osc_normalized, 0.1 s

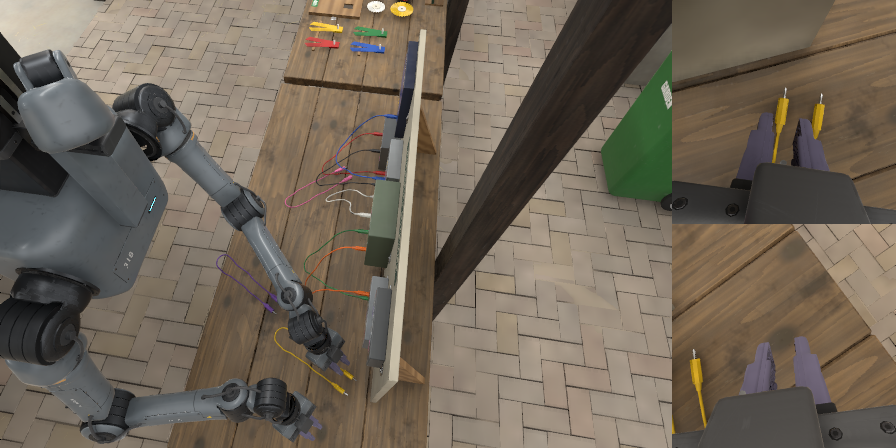R 497 -317 84, 45 -22 -86, -44 -90 0, 21. L 547 -149 74, 47 -24 -85, -45 -89 0, 21. Base. Camera 562 -334 1242, -7 47 -88, 99 15 0

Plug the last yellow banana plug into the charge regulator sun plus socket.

[0.000, 0.000, 0.000, 0.000, 0.000, 0.000, 0.56, 0.020, -0.010, -0.041, 0.000, 0.000, 0.000, 0.55, 0.000, 0.000, 0.000]
